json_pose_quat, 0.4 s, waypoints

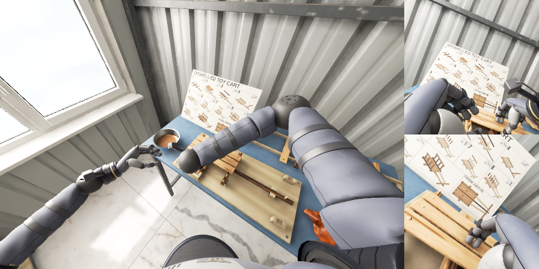R 475 -84 63, 18 -16 -97, 74 -64 24, 40, tips 15 20 124, 24 74 125, 6 75 126, -10 41 61, -22 40 55. L 441 130 134, -7 -95 -32, -90 19 -38, 20, tips 15 -29 124, 21 -64 126, 4 -64 125, -12 -65 122, -28 -67 110. Base. Camera 130 -9 579, 68 -8 -73, -11 -99 0
{"right": {"position": [0.475, -0.084, 0.063], "rotation": [0.109, 0.903, 0.413, 0.047], "gripper": 0.040, "thumb": [0.015, 0.020, 0.124], "index": [0.024, 0.074, 0.125], "middle": [0.006, 0.075, 0.126], "ring": [-0.010, 0.041, 0.061], "little": [-0.022, 0.040, 0.055]}, "left": {"position": [0.441, 0.130, 0.134], "rotation": [0.337, 0.419, -0.694, 0.478], "gripper": 0.020, "thumb": [0.015, -0.029, 0.124], "index": [0.021, -0.064, 0.126], "middle": [0.004, -0.064, 0.125], "ring": [-0.012, -0.065, 0.122], "little": [-0.028, -0.067, 0.110]}, "base": [0.000, 0.000, 0.000]}

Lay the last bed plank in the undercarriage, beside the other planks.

{"right": {"position": [0.475, -0.084, 0.079], "rotation": [0.110, 0.904, 0.409, 0.050], "ring": [-0.010, 0.040, 0.065], "little": [-0.021, 0.039, 0.059]}, "left": {"position": [0.441, 0.130, 0.135], "thumb": [0.015, -0.029, 0.125], "index": [0.021, -0.063, 0.125], "middle": [0.004, -0.064, 0.126]}}
